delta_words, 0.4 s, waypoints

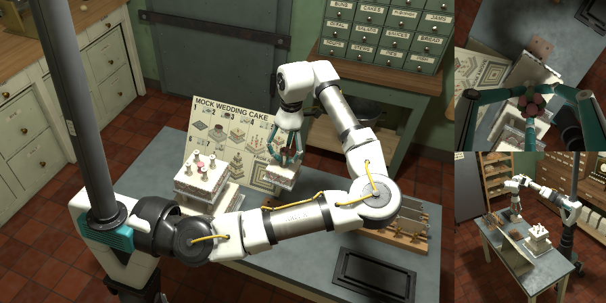R 157 801 781, 0 100 1, -41 1 -91, 13, tips 0 -12 199, 12 7 200, -11 6 200. Base. Camera 1098, -2 70 71, 100 3 0

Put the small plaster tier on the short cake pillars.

R left 149 up 96 near 27 ccw 2 close 12t500510497i483493494m516493494
